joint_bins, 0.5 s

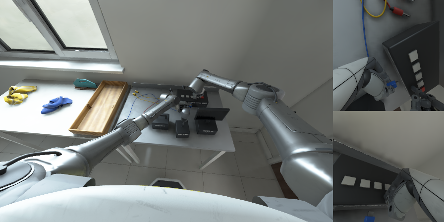R joints 67 29 -76 53 -138 65 -102, 771 -176 89, -4 -6 -100, 88 -48 -1, 0, tips 22 47 87, 19 49 134, 6 47 80, -11 44 71. L joints 41 4 -37 59 59 -51 128, 711 -126 65, 21 -97 -12, -7 -14 99, 0, tips 17 -39 134, 17 -61 135, 7 -49 68, -11 -47 60. Torso joints 851. Base. Head 5 52. Camera 125 7 742, 61 5 -79, 9 -100 0

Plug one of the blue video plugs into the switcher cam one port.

128 128 128 128 128 128 128 0 128 128 128 128 131 128 128 128 128 128 128 128 130 127 129 123 130 129 125 0 126 127 128 128 128 128 128 128 128 128 128 128 128 128 128 128 128 128
